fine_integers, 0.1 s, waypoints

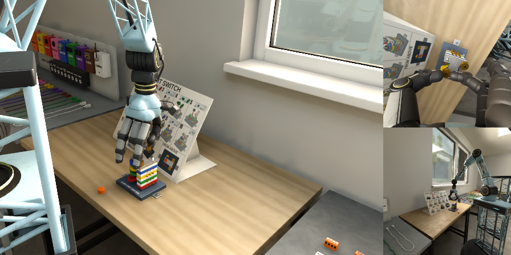R 262 -408 144, 0 0 -100, -63 77 0, 13, tips 0 -21 158, 30 95 176, 0 15 160, -30 95 176. Camera -610 -166 636, 83 -37 -43, -39 -92 3
26158,-40751,14428,-10554,29550,2,1267,0,-2066,15805,3034,9469,17647,0,1532,16007,-3034,9476,17602

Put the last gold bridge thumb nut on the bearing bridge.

24392,-41461,13361,-12447,28860,91,0,0,-1428,15453,3034,9460,17654,0,682,15591,-3034,9439,17618
